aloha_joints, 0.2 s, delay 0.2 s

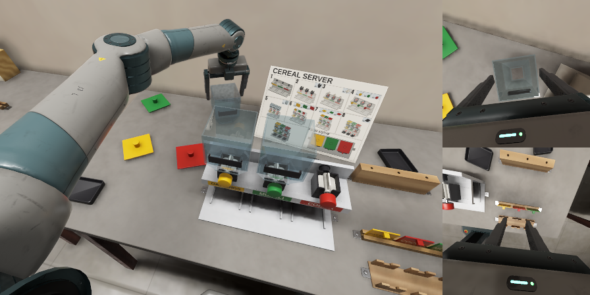R joints 89 77 -73 125 -81 103 48, 438 -425 258, 0 0 -100, 2 -100 0, 52. L joints 90 15 -99 49 -98 75 -119, 853 184 131, 23 10 -97, 42 -91 0, 128. Torso joints 654. Base. Camera 132 17 637, 64 16 -75, 24 -97 0
[1.563, 0.261, -1.721, 0.860, -1.705, 1.314, -2.070, 1.00, 1.547, 1.346, -1.266, 2.190, -1.411, 1.802, 0.846, 0.41, 0.654, 0.000, 0.000, 0.000]

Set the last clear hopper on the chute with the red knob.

[1.556, 0.263, -1.723, 0.865, -1.710, 1.305, -2.066, 1.00, 1.547, 1.347, -1.266, 2.190, -1.411, 1.802, 0.845, 0.41, 0.654, 0.000, 0.000, 0.000]
